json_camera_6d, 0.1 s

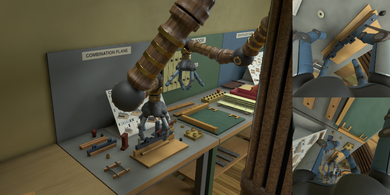R 255 -65 1702, -2 100 6, 50 6 -86, 22, tips 0 -21 179, 146 0 157, 0 20 179, -146 0 158. L 39 182 1358, -1 94 33, 73 -22 65, 129, tips 0 74 179, 74 0 179, 0 -74 179, -74 0 179. Base. Camera 728, 1 -94 -33
{"right": {"position": [0.255, -0.065, 1.702], "rotation": [0.866, -0.017, 0.499, 0.499, 0.061, -0.864], "gripper": 0.022, "thumb": [0.000, -0.021, 0.179], "index": [0.146, 0.000, 0.157], "middle": [0.000, 0.020, 0.179], "ring": [-0.146, 0.000, 0.158]}, "left": {"position": [0.039, 0.182, 1.358], "rotation": [-0.685, -0.247, 0.686, 0.729, -0.220, 0.648], "gripper": 0.129, "thumb": [0.000, 0.074, 0.179], "index": [0.074, 0.000, 0.179], "middle": [0.000, -0.074, 0.179], "ring": [-0.074, 0.000, 0.179]}, "base": [0.000, 0.000, 0.000]}

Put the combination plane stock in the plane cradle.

{"right": {"position": [0.253, -0.062, 1.681], "rotation": [0.884, -0.016, 0.467, 0.467, 0.065, -0.882], "gripper": 0.021, "thumb": [0.000, -0.020, 0.179], "index": [0.146, 0.000, 0.157], "middle": [0.000, 0.020, 0.179], "ring": [-0.146, 0.000, 0.158]}, "left": {"position": [0.038, 0.165, 1.351], "rotation": [-0.685, -0.248, 0.685, 0.729, -0.219, 0.649], "gripper": 0.128, "thumb": [0.000, 0.074, 0.178], "index": [0.074, 0.000, 0.179], "middle": [0.000, -0.074, 0.179], "ring": [-0.075, 0.000, 0.179]}, "base": [0.000, 0.000, 0.000]}
